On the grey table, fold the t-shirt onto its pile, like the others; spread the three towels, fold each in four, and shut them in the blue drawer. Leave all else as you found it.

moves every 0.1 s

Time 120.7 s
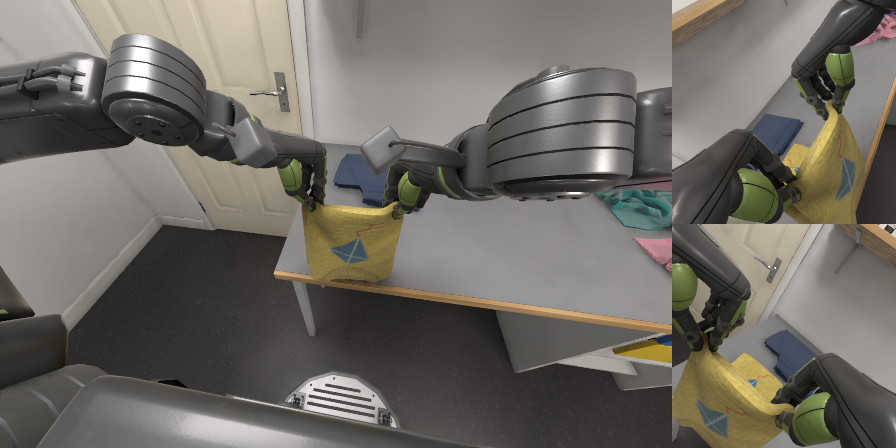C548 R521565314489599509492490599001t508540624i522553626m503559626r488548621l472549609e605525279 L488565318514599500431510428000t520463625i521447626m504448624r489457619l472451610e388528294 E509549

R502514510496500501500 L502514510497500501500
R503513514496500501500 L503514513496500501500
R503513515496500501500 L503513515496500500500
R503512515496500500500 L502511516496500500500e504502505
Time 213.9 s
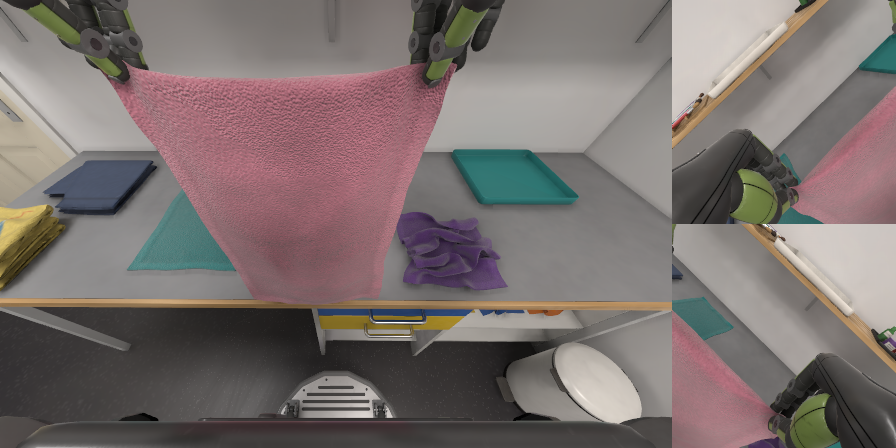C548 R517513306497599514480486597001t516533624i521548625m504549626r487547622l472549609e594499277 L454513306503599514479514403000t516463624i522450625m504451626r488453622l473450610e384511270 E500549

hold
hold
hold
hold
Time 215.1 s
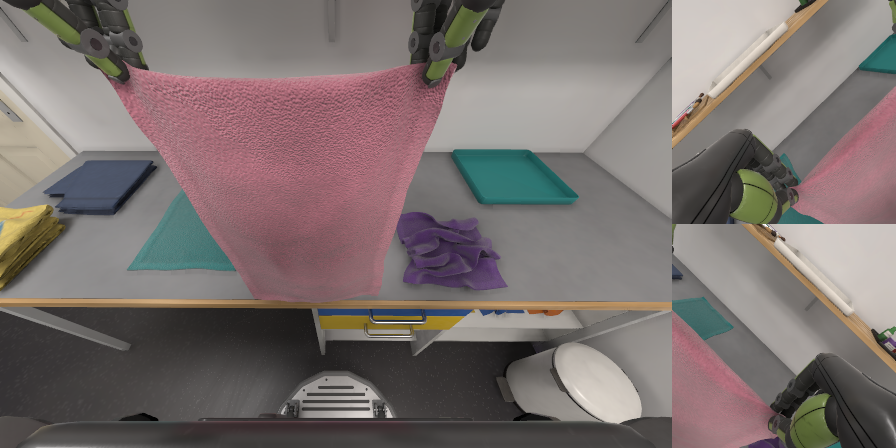C548 R517513306497599514480486597001t516533624i521548625m504549626r487547622l472549609e594499277 L454513306503599514479514403000t516463624i522450625m504451626r488453622l473450610e384511270 E500549

hold
hold
hold
hold
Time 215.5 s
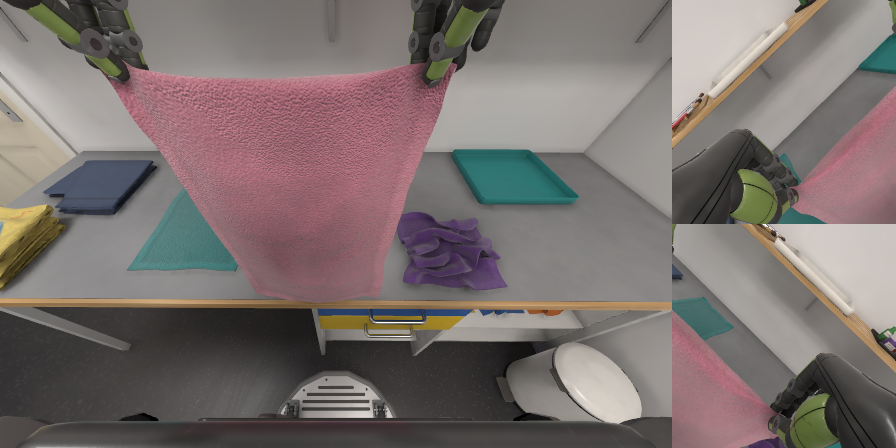C548 R517513306497599514480486597001t516533624i521548625m504549626r487547622l472549609e594499277 L454513306503599514479514403000t516463624i522450625m504451626r488453622l473450610e384511270 E500549

hold
hold
hold
hold
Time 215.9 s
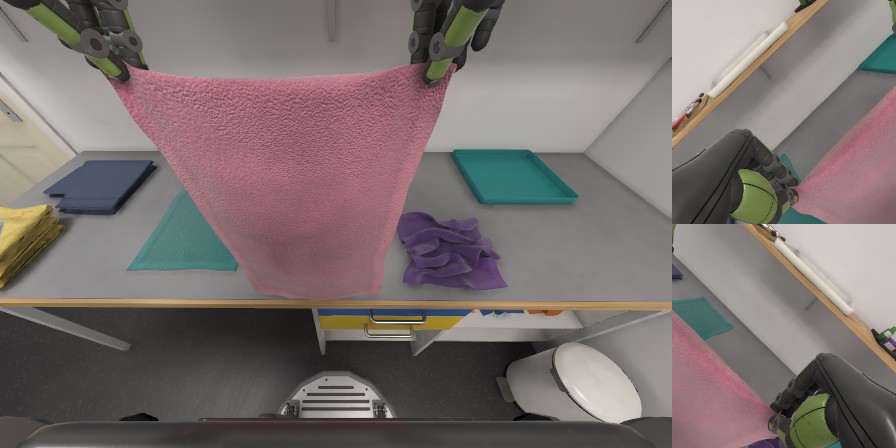C548 R517513306497599514480486597001t516533624i521548625m504549626r487547622l472549609e594499277 L454513306503599514479514403000t516463624i522450625m504451626r488453622l473450610e384511270 E500549

hold
hold
hold
hold
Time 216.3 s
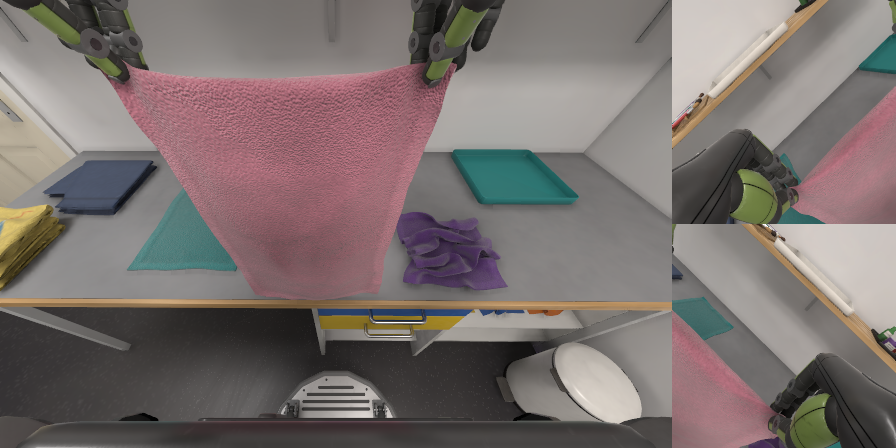C548 R517513306497599514480486597001t516533624i521548625m504549626r487547622l472549609e594499277 L454513306503599514479514403000t516463624i522450625m504451626r488453622l473450610e384511270 E500549

hold
hold
hold
hold
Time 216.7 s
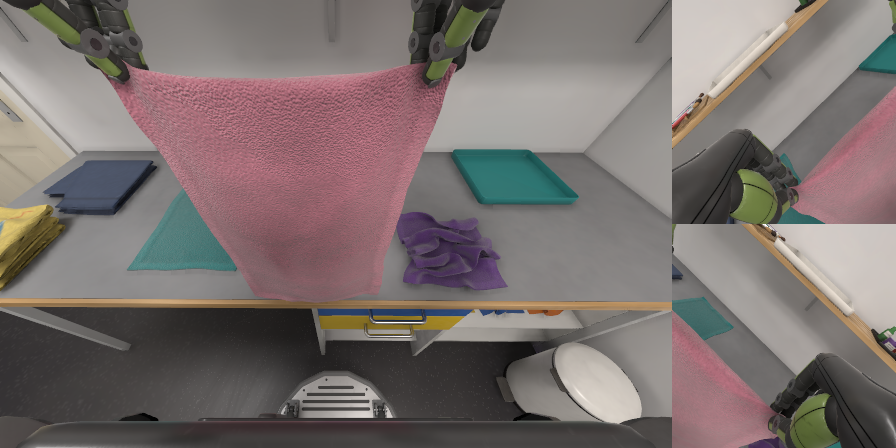C548 R517513306497599514480486597001t516533624i521548625m504549626r487547622l472549609e594499277 L454513306503599514479514403000t516463624i522450625m504451626r488453622l473450610e384511270 E500549

hold
hold
hold
hold
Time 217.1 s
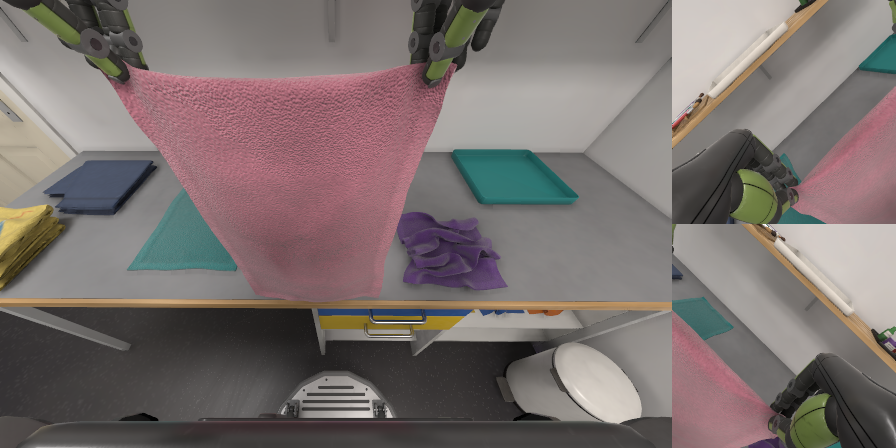C548 R517513306497599514480486597001t516533624i521548625m504549626r487547622l472549609e594499277 L454513306503599514479514403000t516463624i522450625m504451626r488453622l473450610e384511270 E500549

hold
hold
hold
hold
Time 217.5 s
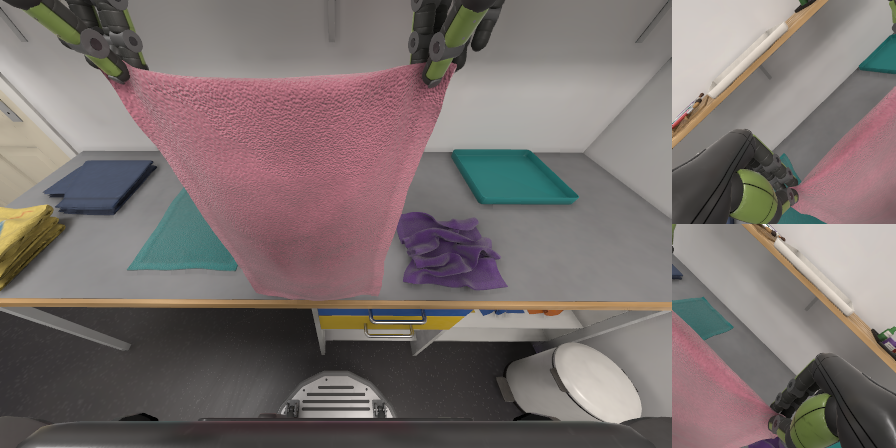C548 R517513306497599514480486597001t516533624i521548625m504549626r487547622l472549609e594499277 L454513306503599514479514403000t516463624i522450625m504451626r488453622l473450610e384511270 E500549

hold
R500502495 L499501495
R499504490 L498504491
R499506489 L497506489
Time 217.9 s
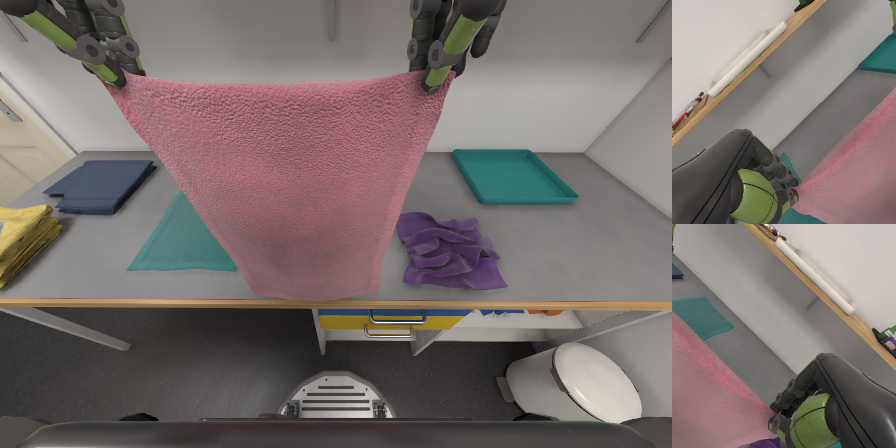C548 R517514304497599514480486597001t516533624i521548625m504549626r487547622l472549609e594498276 L454514304503599514479514403000t516463624i522450625m504451626r488453622l473450610e383512269 E500549

R499507490 L497507490
R499508493 L499508493
R500509496 L500510496
R501512499 L500512499
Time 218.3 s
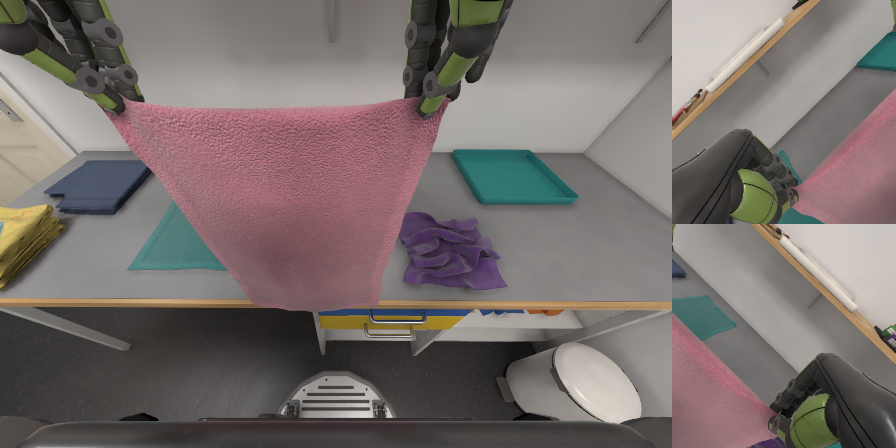C548 R516518301498599514480486597001t516533624i521548625m504549626r487547622l472549609e595499277 L453518301503599514479514403000t516463624i522450625m504451626r488453622l473450610e381514268 E500549

R501514501 L500513501
R501516502 L501515502e494506496
R501517503 L501517503
R501517506 L500517506500499500500
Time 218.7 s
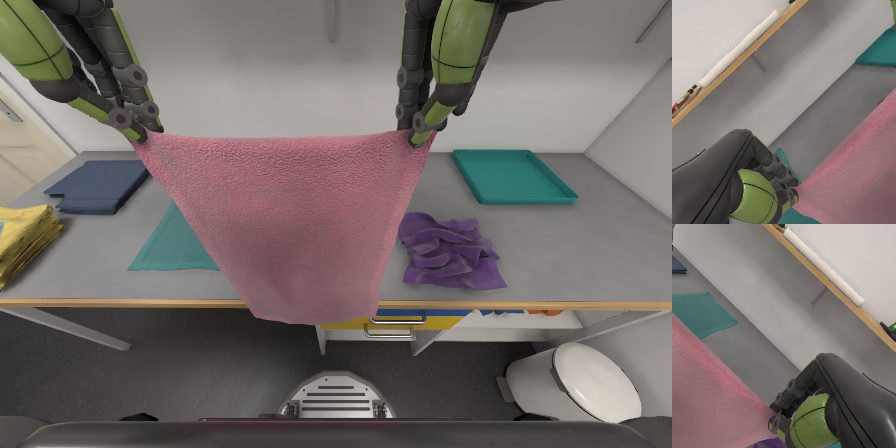C548 R516525302497599514480486597001t516533624i521548625m504549626r487547622l472549609e596501278 L453525302503599514479514403000t516463624i522450625m504451626r488453622l473450610e379517266 E500549

R501517511500501500500 L500517511
R501517517500502500500 L501517518500499500500
R501517523500502500500 L501517523500498500500
R501519527 L501518526
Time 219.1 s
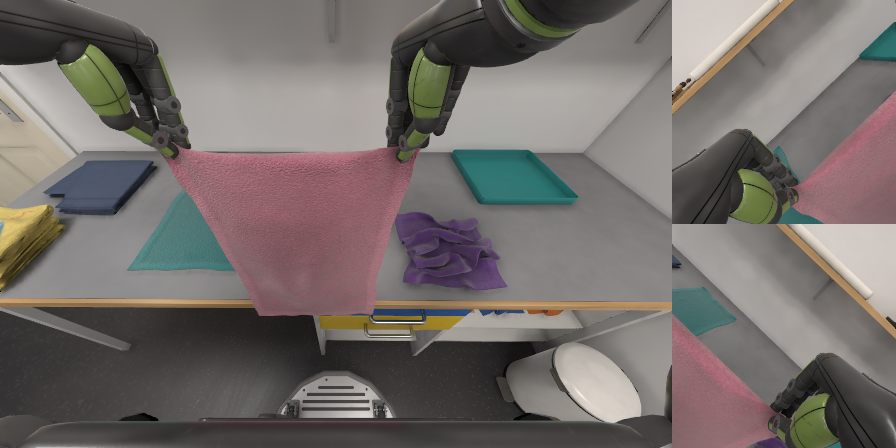C548 R516533309498599514482486597001t516533624i521548625m504549626r487547622l472549609e597506282 L453533310503599513481514403000t516463624i522450625m504451626r488453622l473450610e378521269 E500549

R501520528500501500500e502512509 L501520528500499500500
R501521527 L500522528
R501523526 L500523526501499500500
R500525526 L500524526
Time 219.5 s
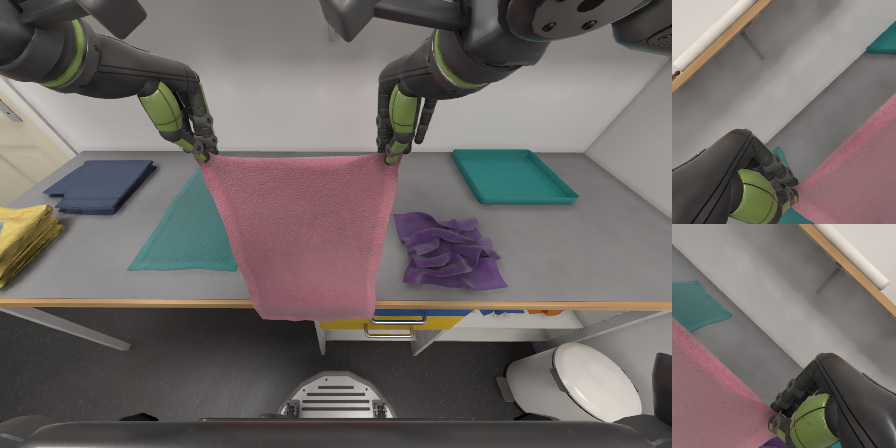C548 R516543322498599513483487598001t516533624i521548625m504549626r487547622l472549609e597512287 L453543322502599513482513403000t516463624i522450625m504451626r488453622l473450610e378527273 E500549

R501526527 L500526527
R501528528 L500527528e500511507
R501528528 L501528529e501511508
R501528528 L501528529e502512509
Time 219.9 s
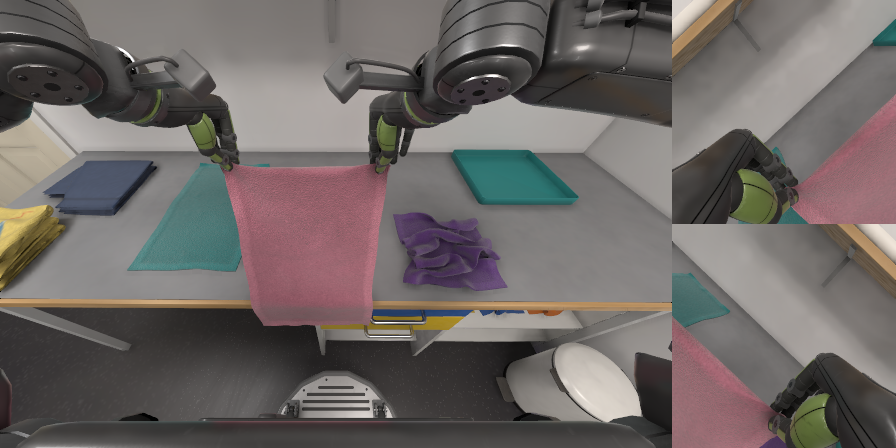C549 R516556334498599513483487598001t516533624i521548625m504549626r487547622l472549609e597520292 L453556335502599513482513403000t516463624i522450625m504451626r488453622l473450610e378532276 E500549

R501529528 L500528529
R501528528501501501500 L500527528
R501527528e496514509 L501527528501499500500
R501527528500501500500 L501527528
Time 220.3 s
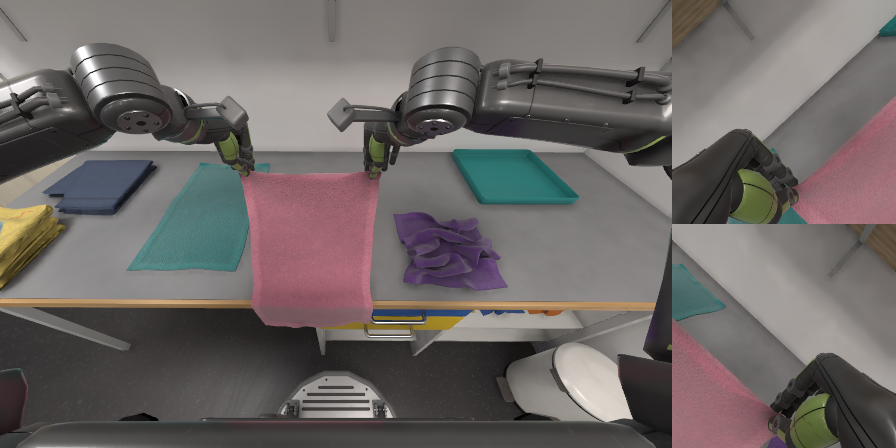C549 R516569347498599513483486598001t516533624i521548625m504549626r487547622l472549609e596527296 L453569348502599513482514402000t516463624i522450625m504451626r488453622l473450610e380537281 E500549

R501526528 L500526527
R500526527501501500500 L500526527500499500500
R500526526501502500500 L500526527500498500500
R501525526 L501525526
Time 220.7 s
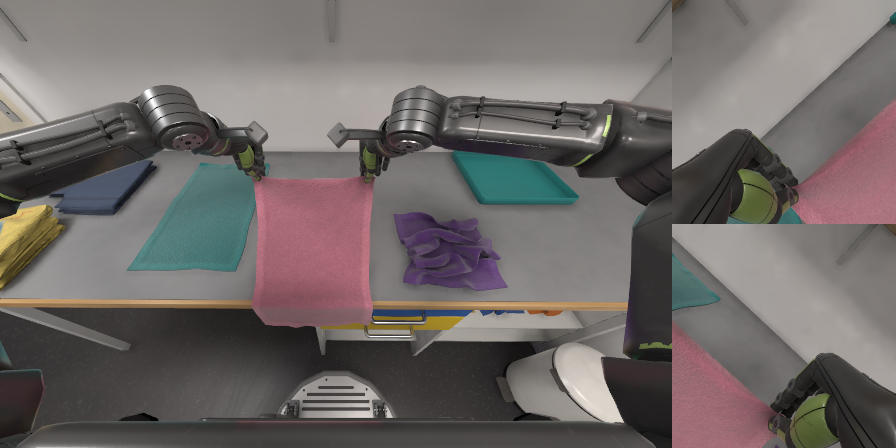C549 R516582360499599513485487598001t516533624i521548625m504549626r487547622l472549609e593534301 L453582360502599513484513402000t516463624i522450625m504451626r488453622l473450610e384543287 E500549

R501524525 L501524525501499500500e510507512
R501524524500501501500 L500523524
R501523523e489511508 L500521524501499500500
R500521523501501500500 L500521523
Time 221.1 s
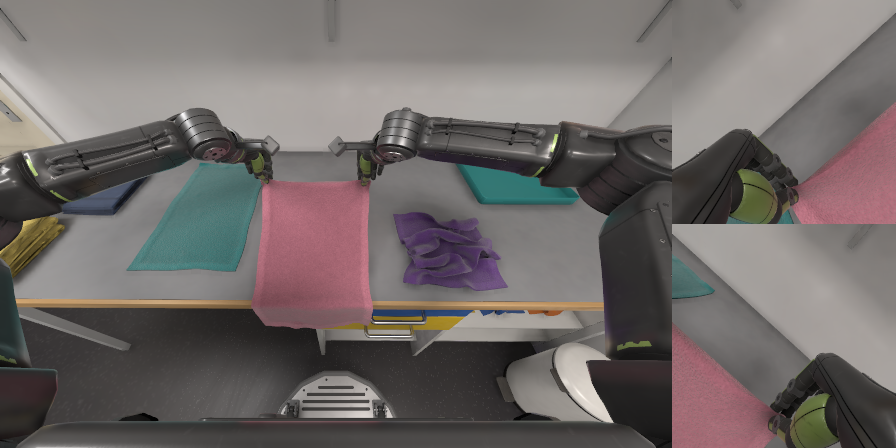C549 R516593370498599513486487598000t516533624i521548625m504549626r487547622l472549609e589540304 L453593371502599513485513402000t516463624i522450625m504451626r488453622l473450610e388547292 E500549

R500520522 L500520522501498500500
R501519520501502501500 L501520520
R501518519 L501519519500499500500
R501518518500501500500 L500517518500499500500
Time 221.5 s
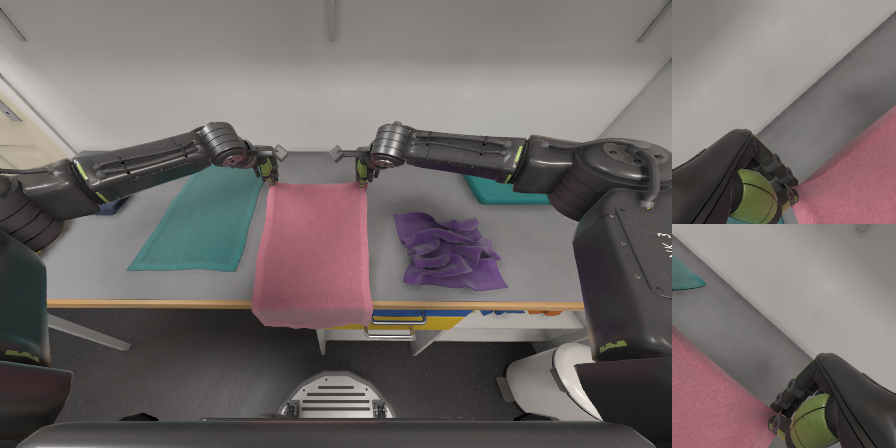C549 R516602380498599514488486598000t516533624i521548625m504549626r487547622l472549609e584546307 L453602380502599513487513402000t516463624i522450625m504451626r488453622l473450610e393551296 E500549

R501517517 L500516517501499500500
R501515516501501500500 L500515516501498500500
R500514515501501500500 L500514515
R501513514 L501513514
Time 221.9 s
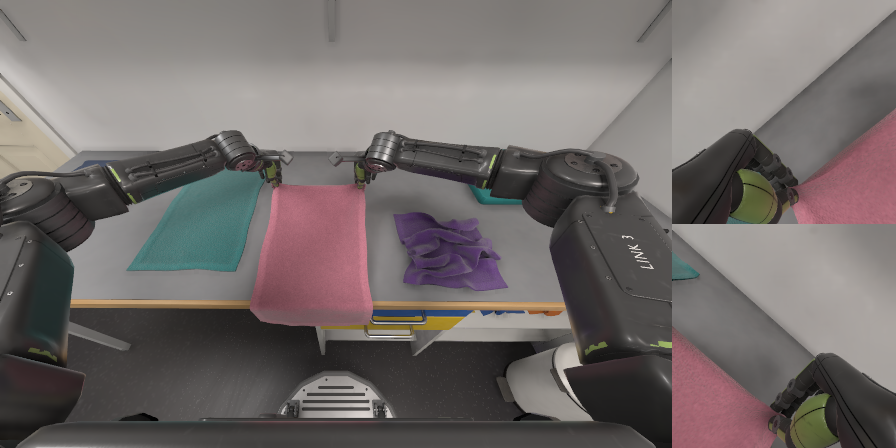C549 R517610388499599514489486598000t516533624i521548625m504549626r487547622l472549609e579551309 L453610388501599513488514402000t516463624i522450625m504451626r488453622l473450610e398555300 E500549

R501512512500501500500 L501511512
R501506507 L500507506500499500500
R500501501 L500501501
hold
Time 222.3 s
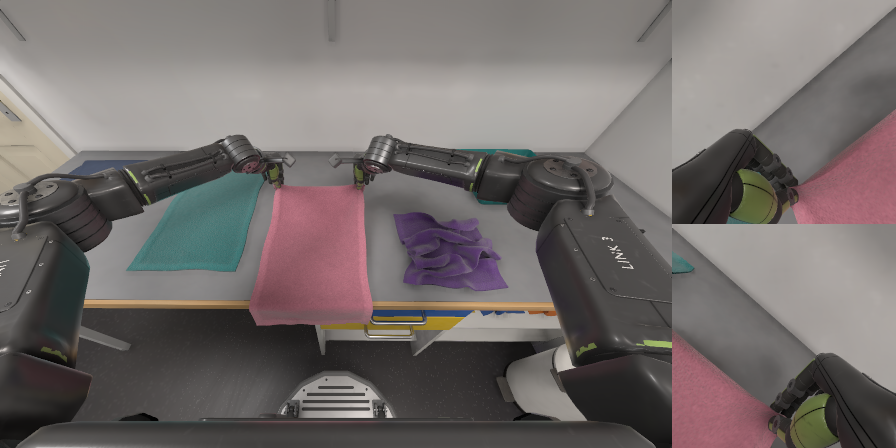C549 R517614391499599513490487599000t516533624i521548625m504549626r487547622l472549609e576554310 L453614391501599513489513401000t516463624i522450625m504451626r488453622l473450610e401557301 E500549

hold
hold
hold
hold
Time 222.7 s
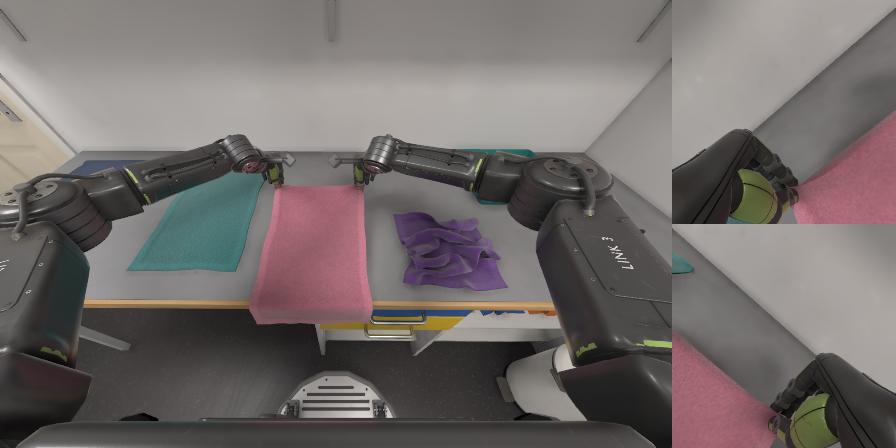C549 R517613391499599514490486599000t516533624i521548625m504549626r487547622l472549609e576554310 L453613391501599513489514402000t516463624i522450625m504451626r488453622l473450610e401557302 E500549

R501499500 L501498500
hold
hold
hold
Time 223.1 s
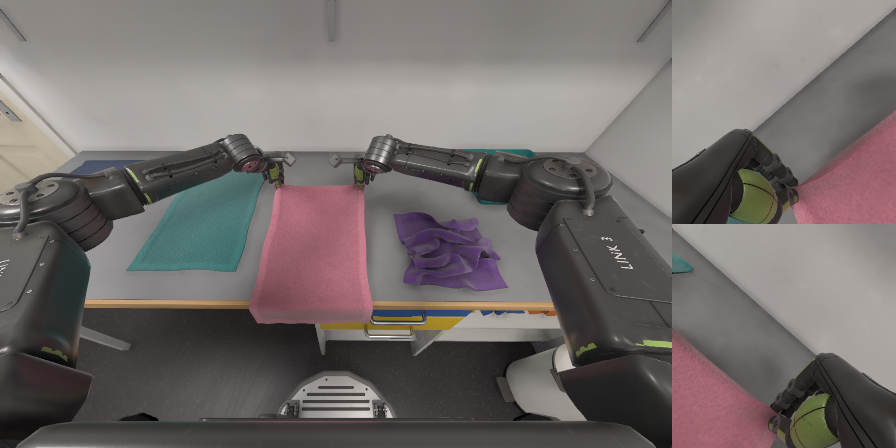C549 R517614392499599514490486599000t516533624i521548625m504549626r487547622l472549609e576554310 L453613392501599513489513402000t516463624i522450625m504451626r488453622l473450610e401557302 E500549

hold
hold
hold
hold
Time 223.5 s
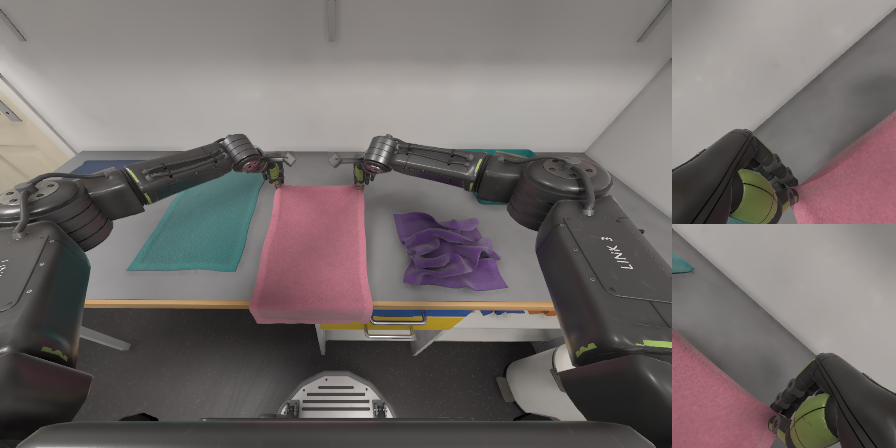C549 R517614392499599514490486599000t516533624i521548625m504549626r487547622l472549609e576554310 L453613392501599513489514402000t516463624i522450625m504451626r488453622l473450610e401557302 E500549

hold
B507501500
B518503500
B530504500
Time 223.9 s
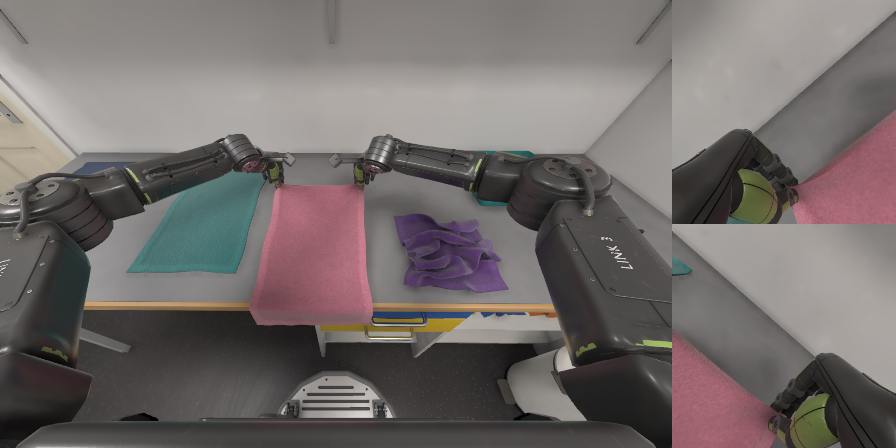C548 R517613393499599514490486598000t516533624i521548625m504549626r487547622l472549609e576554312 L453612393501599514489514402000t516463624i522450625m504451626r488453622l473450610e401557304 E500549

B535505500
B534505499
B526503499
L501495494501500500500 B513501500
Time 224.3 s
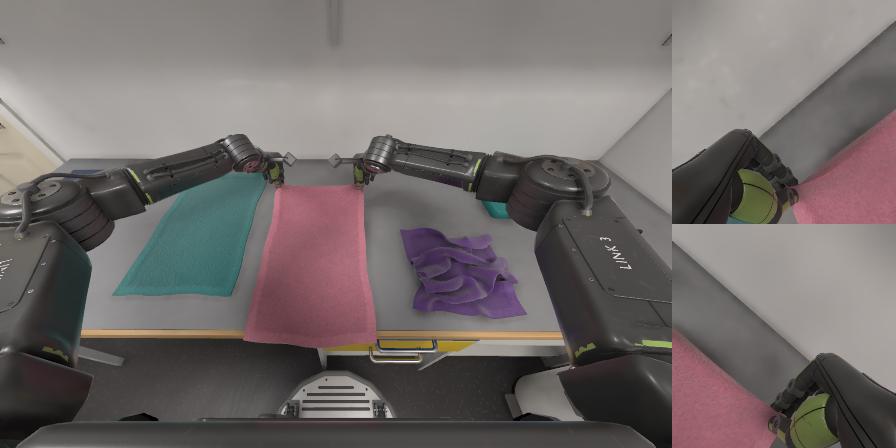C549 R517615391499599513490487599000t516533624i521548625m504549626r487547622l472549609e577554308 L454615391501599513489513401000t516463624i522450625m504451626r488453622l473450610e402557300 E500549

hold
hold
hold
hold
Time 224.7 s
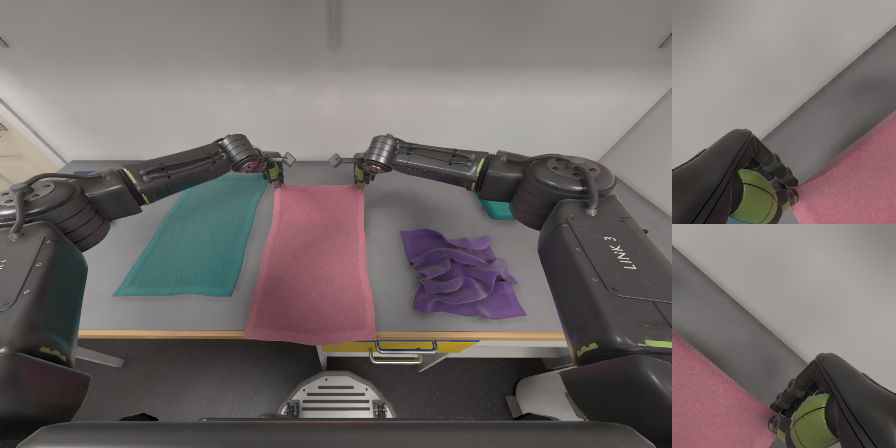C548 R517612392499599514490486598000t516533624i521548625m504549626r487547622l472549609e577554311 L453612392501599514489514402000t516463624i522450625m504451626r488453622l473450610e401557303 E500549

hold
hold
hold
hold
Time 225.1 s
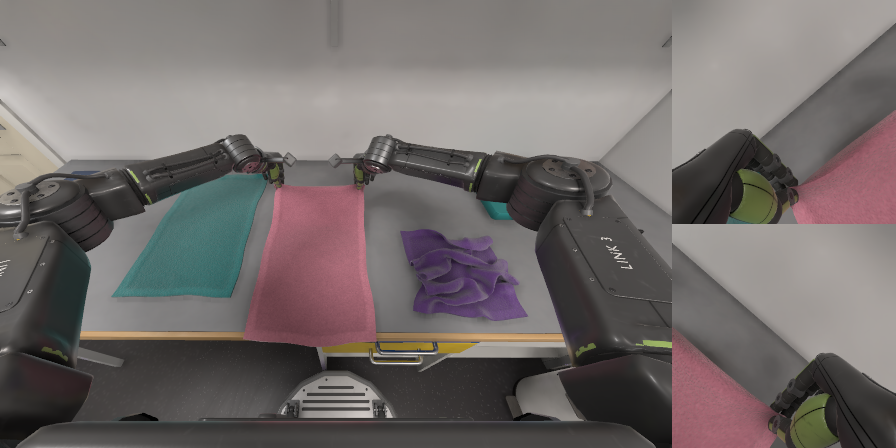C549 R517614391499599513490487599000t516533624i521548625m504549626r487547622l472549609e576554310 L453614391501599514489514402000t516463624i522450625m504451626r488453622l473450610e401557301 E500549

hold
hold
hold
hold
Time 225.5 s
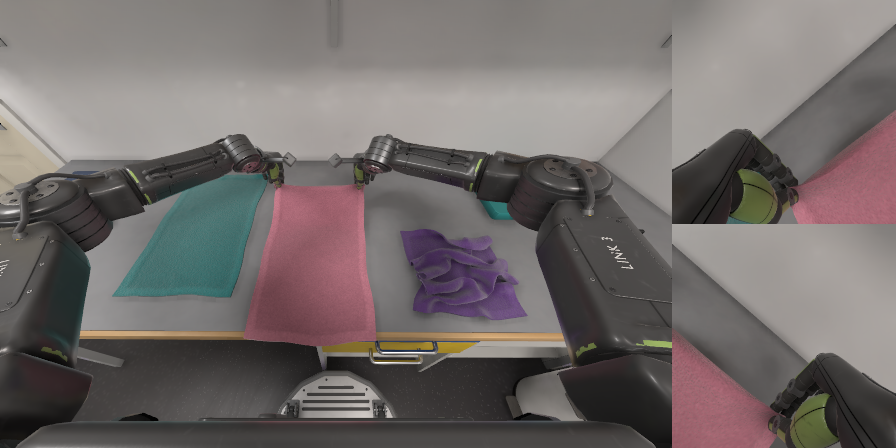C549 R517613392499599514490486599000t516533624i521548625m504549626r487547622l472549609e576554310 L453613392501599514489514402000t516463624i522450625m504451626r488453622l473450610e401557302 E500549

hold
hold
hold
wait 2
R500502502 L500502502
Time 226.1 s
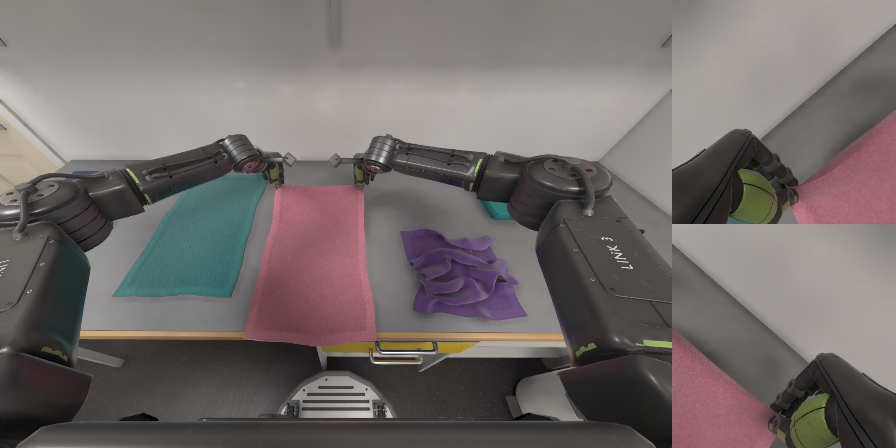C549 R517614392499599514490486599000t516533624i521548625m504549626r487547622l472549609e576554310 L453613392501599514489514402000t516463624i522450625m504451626r488453622l473450610e401557302 E500549

R500506504499500500500 L500506504499500500500
R500509506 L500509506
R500509507499500500500 L500509507499500500500
R500511507498500500500 L500510507498500500500
